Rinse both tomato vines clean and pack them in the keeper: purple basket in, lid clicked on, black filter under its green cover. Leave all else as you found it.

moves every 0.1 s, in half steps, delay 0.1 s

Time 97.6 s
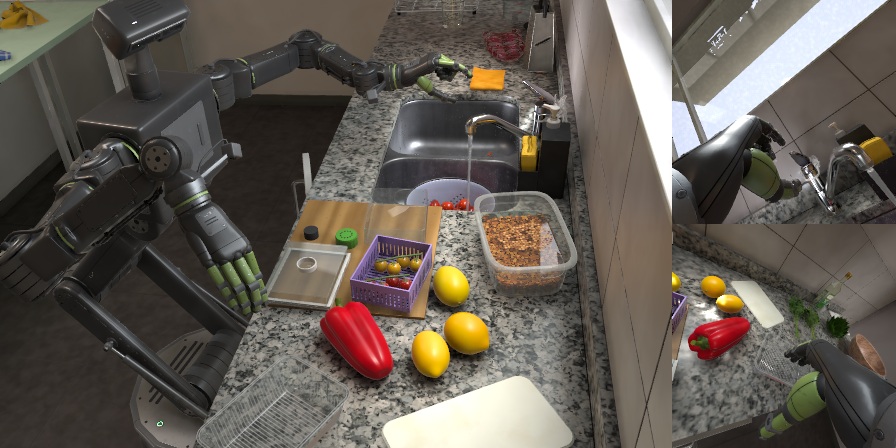C535 R446670454500600500567500426096t515488623i521606624m504606625r487607622l472604602e363660461 L560670618585548478454588513036t515489625i515418625m506457574r490460566l478461559e465670697

R498498500 L599502517498496491500e537508458
L598500504498496493500
L593500492
L582502486
L563502487
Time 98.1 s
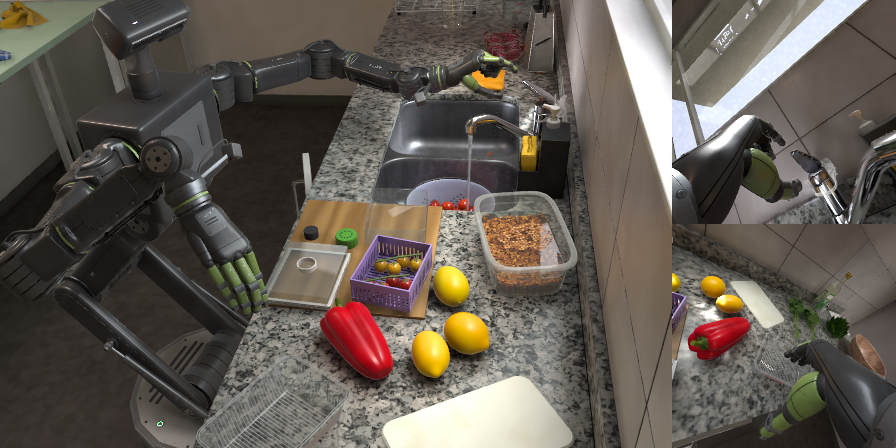C535 R446670454500600500567500426096t515488623i521606624m504606625r487607622l472604602e363660461 L587672620588543480458590510036t515489625i515418625m506457574r490460566l478461559e475674685

L542502490
L522500493
hold
hold
hold
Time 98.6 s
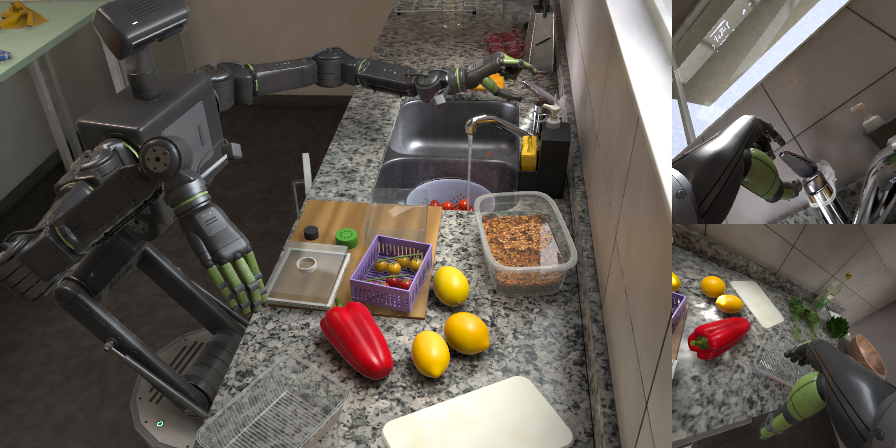C535 R446670454500600500567500426096t515488623i521606624m504606625r487607622l472604602e363660461 L595673618588542480459591510036t515489625i515418625m506457574r490460566l478461559e481676676

hold
hold
hold
L498496500
hold
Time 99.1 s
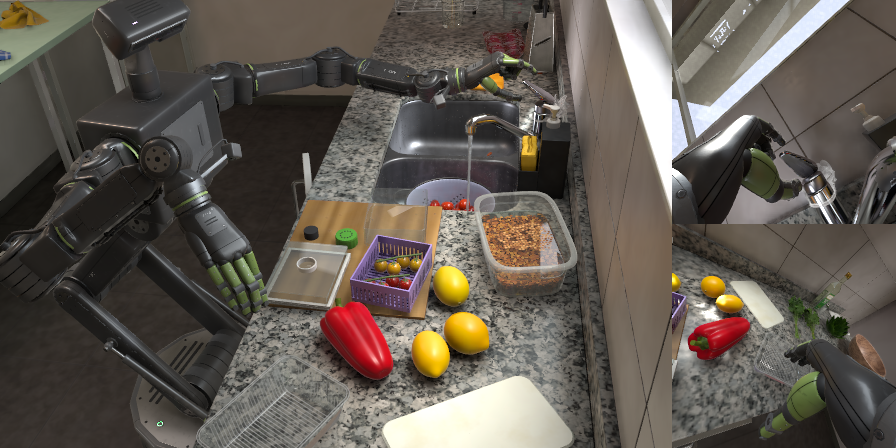C535 R446670454500600500567500426096t515488623i521606624m504606625r487607622l472604602e363660461 L595673618588542480459591509036t515489625i515418625m506457574r490460566l478461559e481676676

hold
hold
L496512501
L494526500e498508501
L491532502
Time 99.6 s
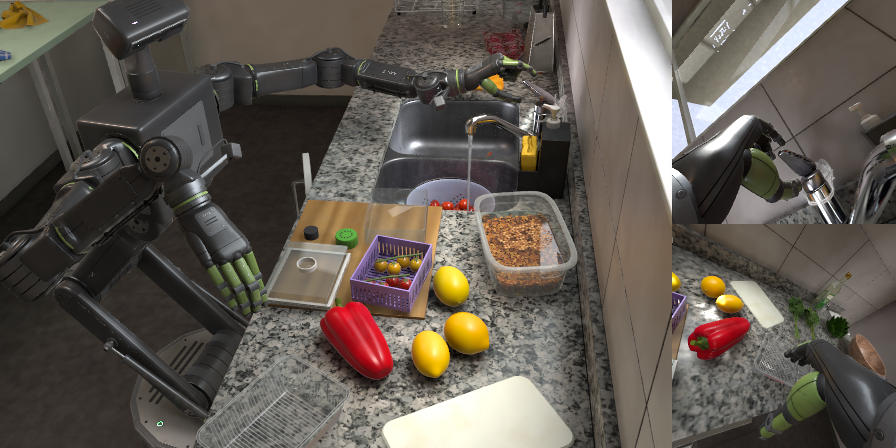C535 R446670454500600500567500426096t515488623i521606624m504606625r487607622l472604602e363660461 L595675618588543480459591509036t515489625i515418625m506457574r490460566l478461559e481676676

L489528503
L486522505
L486518505
L486516505i500506500
L487516503i500508500
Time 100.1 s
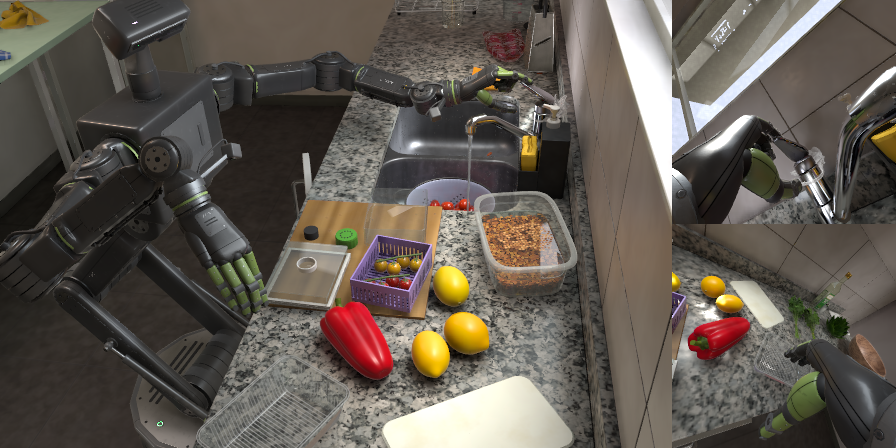C535 R446670454500600500567500426096t515488623i521606624m504606625r487607622l472604602e363660461 L592681618588542480459591509039t515489625i515411625m506457574r490460566l478461559e479679677

L491516504i500510500
L493516504i501511500
L493516502i501512500
L493516502i501513500
L493518502i501514500
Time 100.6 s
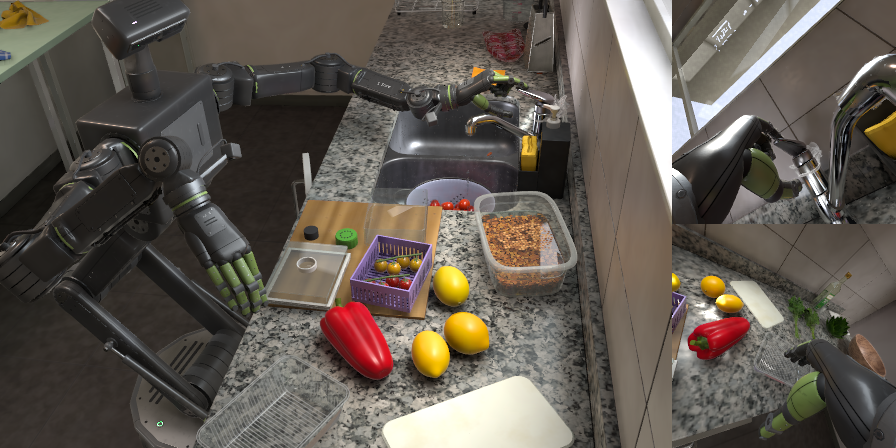C535 R446670454500600500567500426096t515488623i521606624m504606625r487607622l472604602e363660461 L590684619589542480459591509039t515489625i515411625m506457574r490460566l478461559e478681679

L493520502i501517500
Li501520500
Li501523499
L498516501i501525499
Li501527498
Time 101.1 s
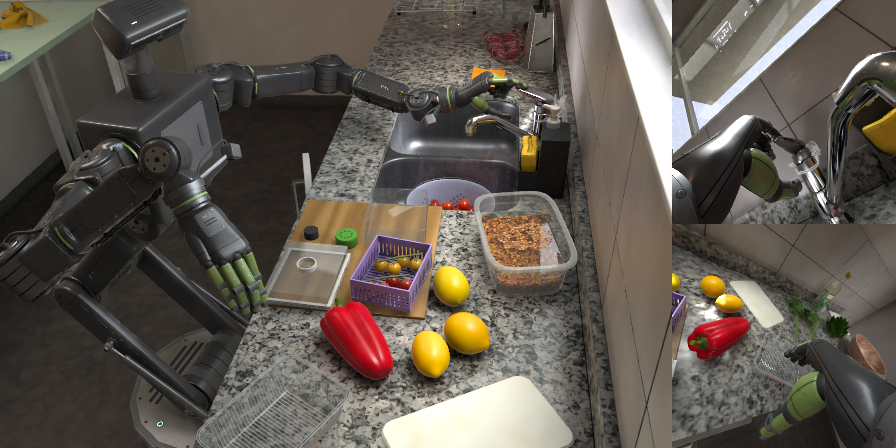C535 R446670453500600500567500426096t515488623i521606624m504606625r487607622l472604602e363660461 L590685619589541480460591509041t515489625i515408625m506457574r490460566l478461559e478681679

Li502528498
Li502530498
Li503531497
Li503533496
Li503534496
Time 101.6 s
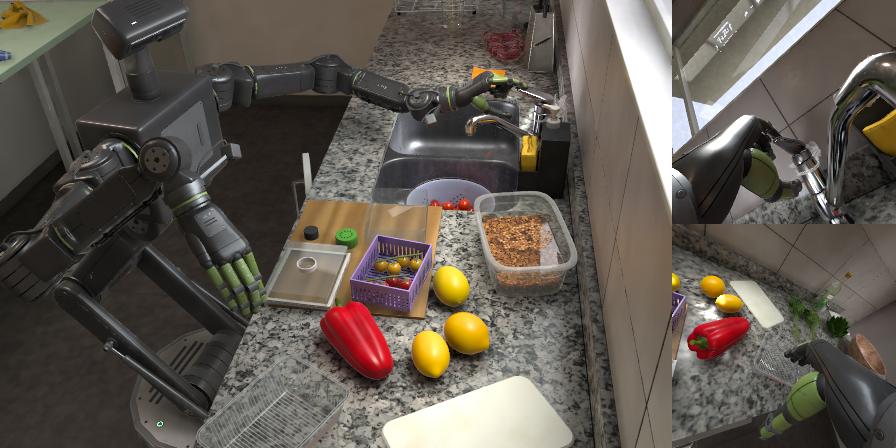C535 R446670453500600500567500426096t515488623i521606624m504606625r487607622l472604602e363660461 L590684619589541480460591509040t515489625i514409625m506457574r490460566l478461559e478681679

Li503535495
Li503536495
Li503536494
Li503537494
Li504537494
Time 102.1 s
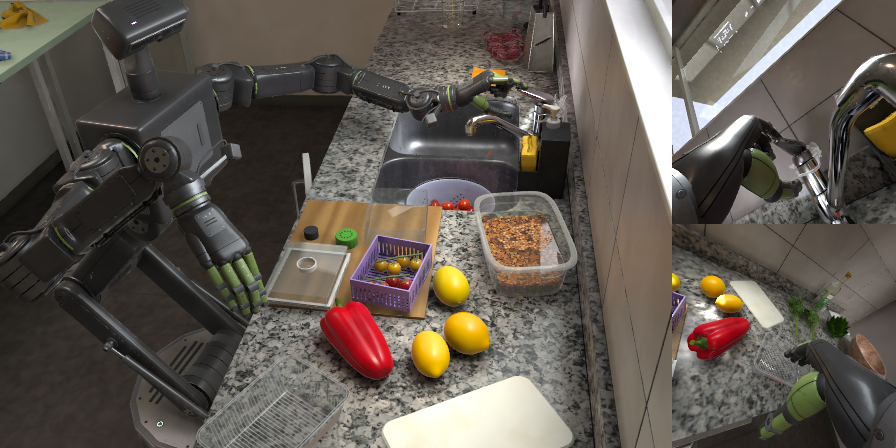C535 R446670453500600500567500426096t515488623i521606624m504606625r487607622l472604602e363660461 L590684618589541480460591509039t515489625i514412625m506457574r490460566l478461559e478681679

hold
hold
hold
hold
hold
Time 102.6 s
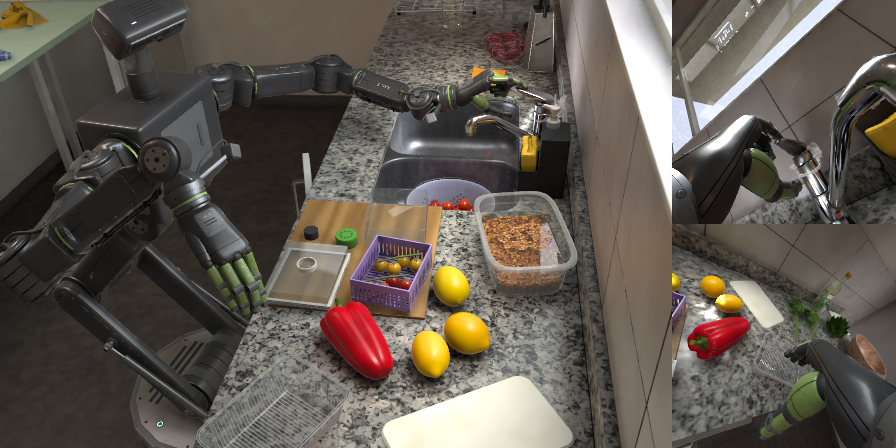C535 R446670453500600500567500426096t515488623i521606624m504606625r487607622l472604602e363660461 L590684619589541480460591508039t515489625i516412625m506457574r490460566l478461559e478681679

Li502536493
hold
hold
hold
hold
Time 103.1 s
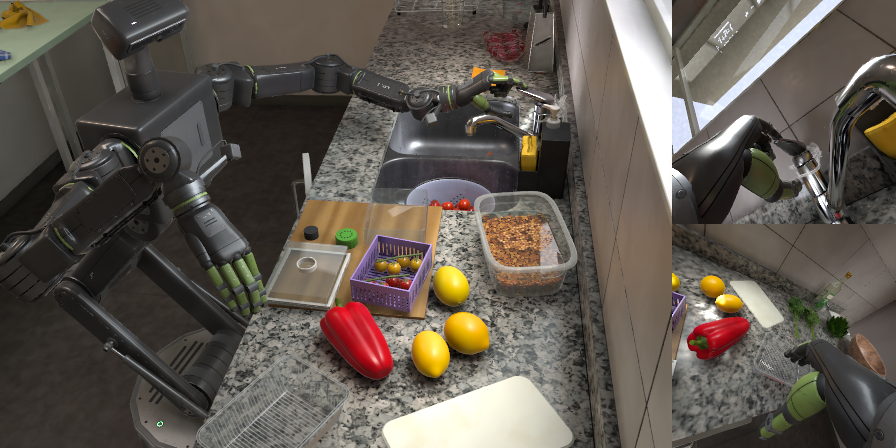C535 R446670453500600500567500426096t515488623i521606624m504606625r487607622l472604602e363660461 L590684618589541480460591509039t515488625i515413625m506457574r490460566l478461559e478681679

hold
Rt500497499i500504498m500501499
Rt499490495i500512494m500508496r500504498l500502499
Rt500482490i500518489m500514491r500509495l499507495
Rt501480486i500520486m500516489r500518488l499513490
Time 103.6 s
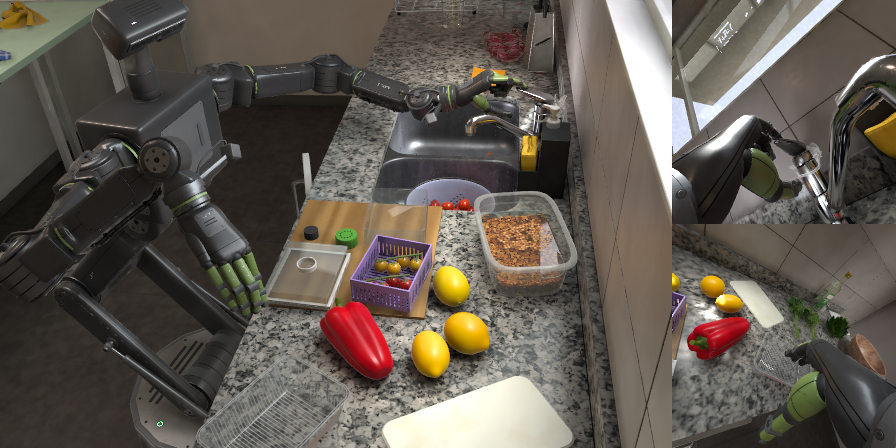C535 R446670453500600500567500426096t514482621i521610623m504610623r487609621l472605602e363660461 L590684618589541480460591509039t515488625i515413625m506457574r490460566l478461559e478681679

Rt504485488i500517486m500516488r500519486l499515487
Rm500511491l498515485
Rt499497496m500507494r500508493
Rl499504495
R501498504t497503503i500494505m500495504r500495504l502495505 L495522503
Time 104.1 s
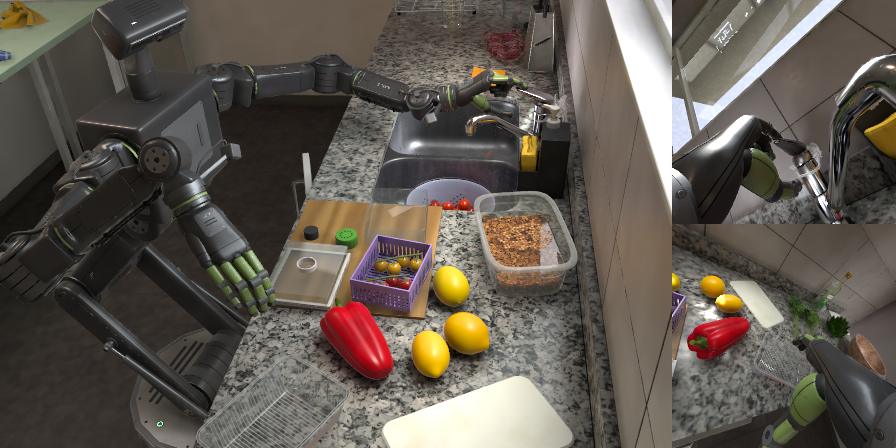C535 R446670453500600500567500426096t517464607i521629607m504630609r487630605l470623586e363660461 L590684618589541480460591509039t515488625i515413625m506457574r490460566l478461559e478681679

R513500514500498500500t499504505i500494505m500495505r500495504 L500510502
R531502526500494500500t500504504r500495504 L501496502
R554506540500490500500t500504503i500495504m500495504r500496504 L493490504
R569510552500486500500t500504503m500496503r500496503l499502498 L478486507
R578512561498484500500r500497503 L450488512i502522495e480480540
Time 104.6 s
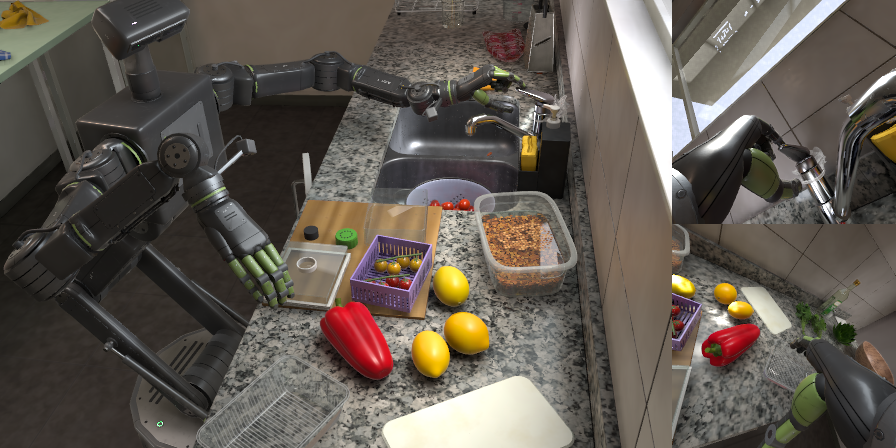C535 R455672459500600500571500430096t515469612i521622614m504623614r487624611l472615594e369660461 L590680619589542480459591509032t515488625i515427624m506457574r490460566l478461559e478680679

R583514564498484500500t500503502i500499500m501500500 L421490517501502504500i502517496
R585514565500484500500t500502501i500497502m500498501 L405484524502504509500i500497502
R585512563500482500500t500500499i501500500m500500501 L402476527503506513500i498478505
R584514560500482498500t500502501i500498501m500499501 L404476528505508520500i498475505
R584516560500484498500t500500499i500501499 L406478528508510527500
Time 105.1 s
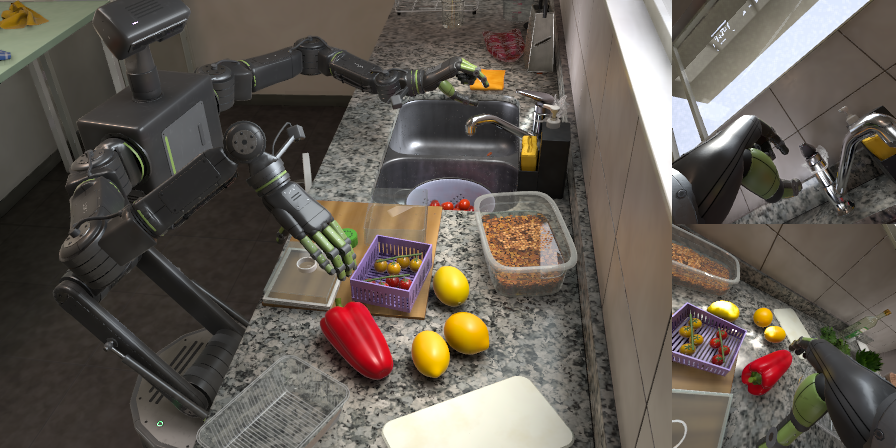C535 R478676477499600500582501442096t515473614i521619616m504621616r487622613l472615594e390658464 L569676624585549478453587512029t515488625i516431625m506457574r490460566l478461559e468674695

R586514561500484500500t500499500 L413480526511512532500i499491500
R585514563500482500500 L424482522511514530500
R582522560499484498500t500497499 L440486516509512523500
R577534554499486498500 L458490510504508517500
R558552541500488498500 L476492504501504511500
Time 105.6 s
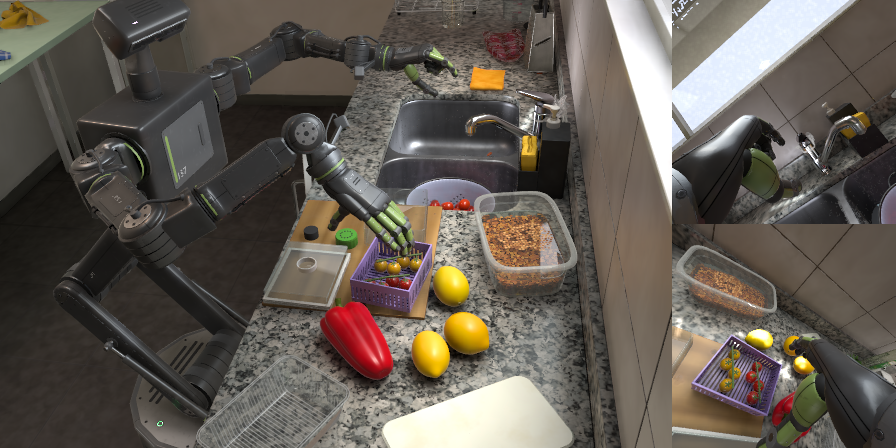C535 R501682493499600499589500455096t515473614i521620615m504621616r487622613l472615594e410658474 L549672630569568475436573524036t515489624i515418625m506457574r490460566l478461559e453667707

R535566525500492498500
R514560510
R502542500
R497522497
R496508499
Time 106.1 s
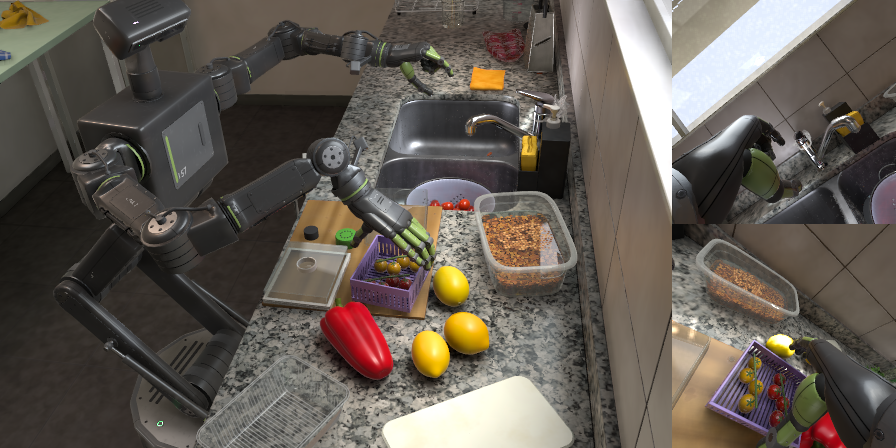C535 R508696498500600500592500460096t515473614i521620615m504621616r487622613l472616594e417665478 L547672631566571475434571525036t515489624i515418625m506457574r490460566l478461559e451667708

hold
hold
hold
hold
hold
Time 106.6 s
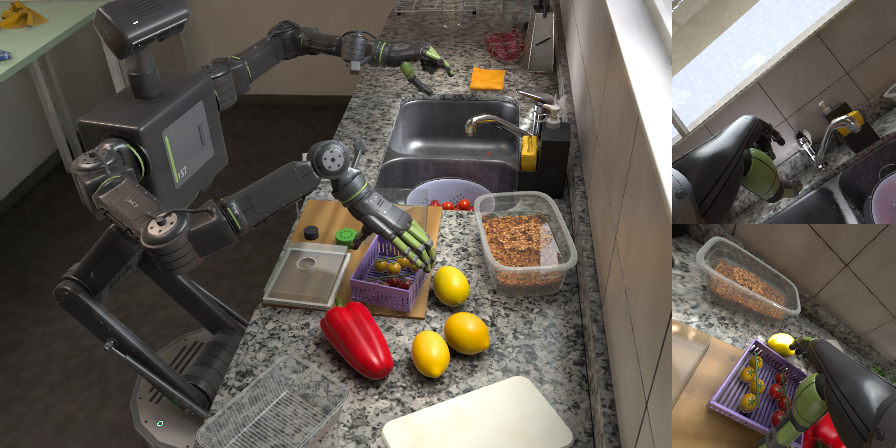C535 R508696498500600500592500460096t515473614i521620615m504621616r487622613l472616594e417665477 L547672631566571475434571524036t515489624i515418625m506457574r490460566l478461559e451667708

R497496497 L497498497
hold
hold
R496498499
hold
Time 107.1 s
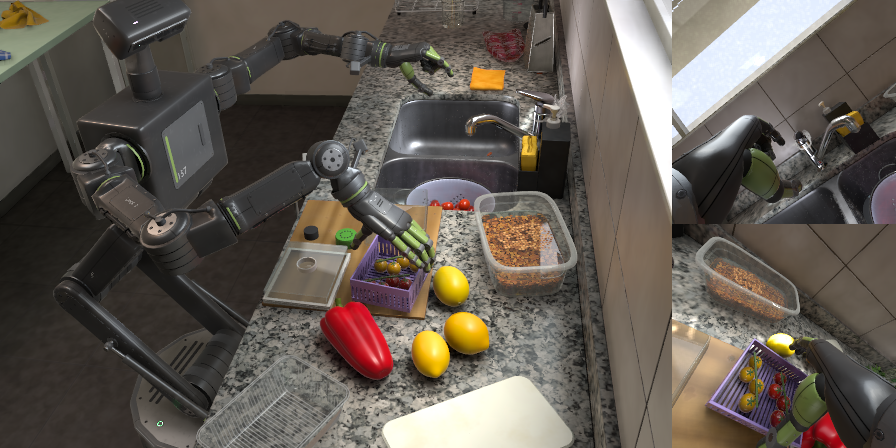C535 R508696498500600500592500460096t515473614i521620615m504621616r487622613l472616594e416665477 L547672631566571475434571524036t515489624i515418625m506457574r490460566l478461559e451667708

R496504499t500505503i500496503m500495504r500494504l500496503
R498514501500498500500
R497524503t500505503i500496503m500494504r500494504
R498524501i500496503
R496518499t500502501
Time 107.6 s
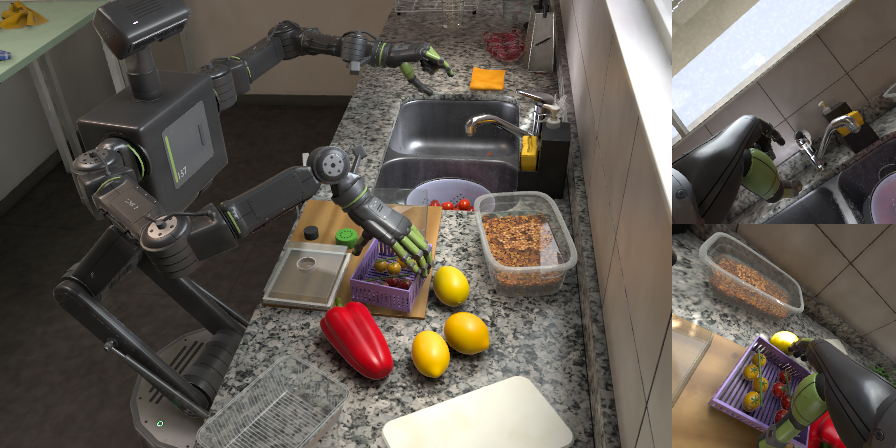C535 R508700499500600499592500461096t515477617i521616618m504615621r488616617l473609599e416667477 L547672630566571475434571524036t515489624i515418625m506457574r490460566l478461559e451667708

R496508499t500502501
Rt500503501i500498501m500498500
Rt500499500i500499500m499500500
Rt500500501
Rt500504503i500496503m500496503r500494503l499492505
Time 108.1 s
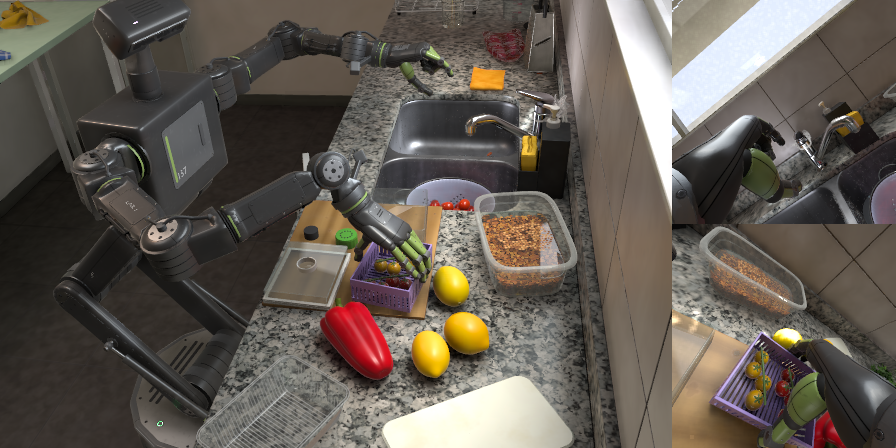C535 R508702499500600500592500461096t515480619i521612620m504613621r488615617l473609599e416668477 L547672630566571475434571524036t515489624i515418625m506457574r490460566l478461559e451667708

Rt500507503i500497502
Rt500508504i500495503m500495503r500495503
Rt500502501i500497501m500494502r500496502l500495503
Rt500503501i500496502m500499500r499500500l500503498
Rt500511503i500493503m500498500r500499500
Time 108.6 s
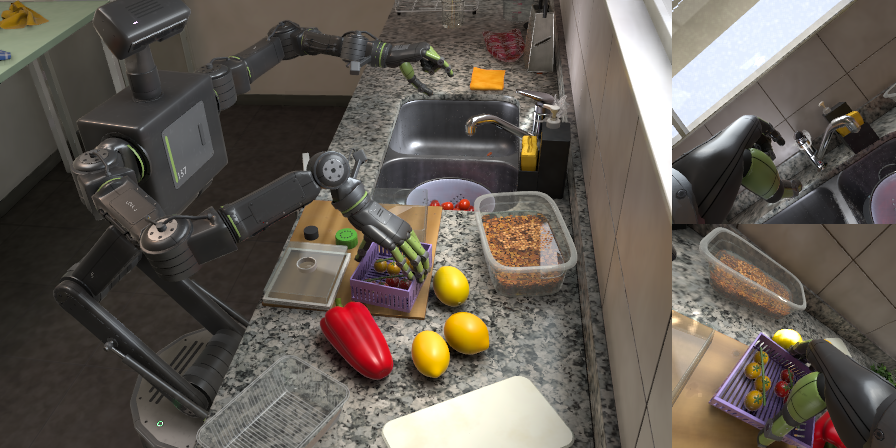C535 R508702499500600500592500461096t515481620i521611622m504609624r488609621l472598606e416668477 L547672631566571475434571524036t515489624i515418625m506457574r490460566l478461559e451667708

Rt500519504i500490503m500497500r500499500
Rt500521505i500488504m500495501r500498501
Rt500518504i500487504r500497501
Rt499516503i500486504m500493501r500496501
hold
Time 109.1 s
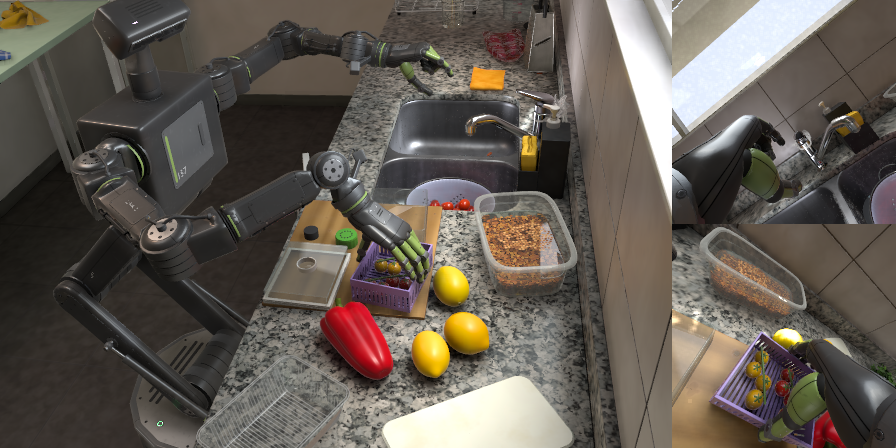C535 R508702499500600500592500461096t515485622i521611622m504610624r487610620l472602603e416668477 L547672631566571475434571524036t515489624i515418625m506457574r490460566l478461559e451667708

hold
R498480500
R498460500
R498438500
R497424503
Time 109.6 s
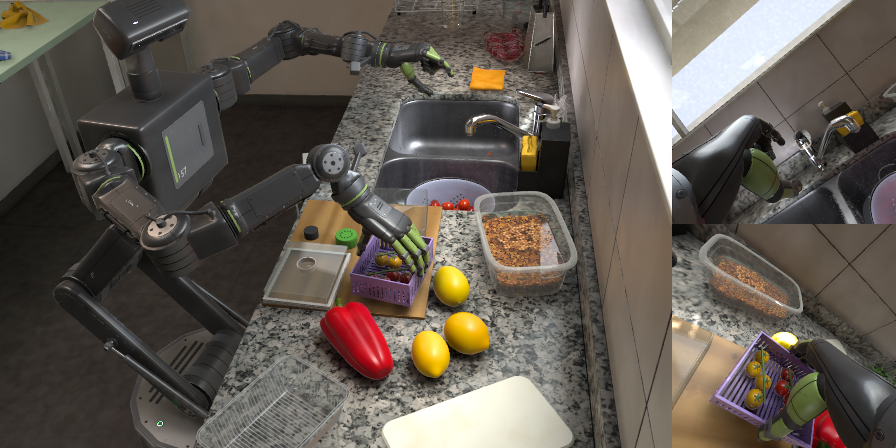C535 R508697499499600500592500461096t516486622i521611621m504610624r487610620l472602603e416666477 L547672630566571475434571525036t515489624i515418625m506457574r490460566l478461559e451667708

R499420518500498498500
R502428540501494496500
R506454567501490494500t498515503
R508480591501486494500
R508496601503484495500
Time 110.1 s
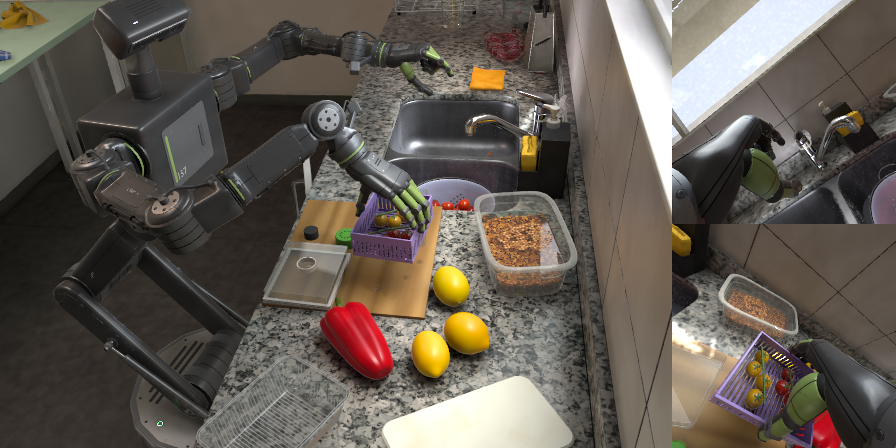C535 R509681510503600500594498466096t516486622i521611621m504610624r487610620l472602603e420658481 L547672631566571475434571524036t515489624i515418625m506457574r490460566l478461559e451667708

R507498603503484495500
R508498601504484493500
R508498599504486493500
R509506589503486495500t497515503m501493501
R506514574501488494500
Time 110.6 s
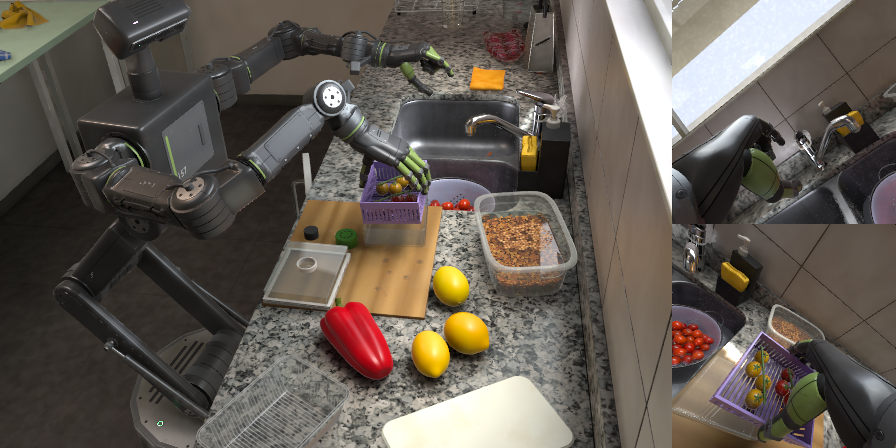C535 R513681538508600504598493479096t516485622i521611621m504610624r487610620l472602603e428657490 L547672631566571475434571524036t515489624i515418625m506457574r490460566l478461559e451667708

R503522546
R499524520502496499500
R497516505
hold
hold
